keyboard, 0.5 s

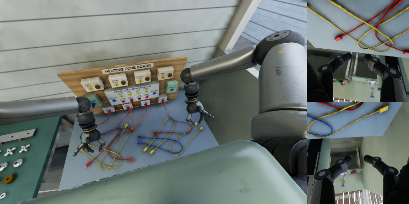R 269 587 276, 27 81 -52, 93 -8 36, 25, tips 0 -22 145, 23 102 129, 0 20 146, -23 100 131. L -346 670 136, 1 87 -50, 98 9 17, 25, tips 0 22 145, 23 -103 129, 0 -21 147, -23 -102 129. Base. Camera 774, 0 80 60, 100 0 0

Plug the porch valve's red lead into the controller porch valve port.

L> a45 f28 s40 i2 e44 l3 x1
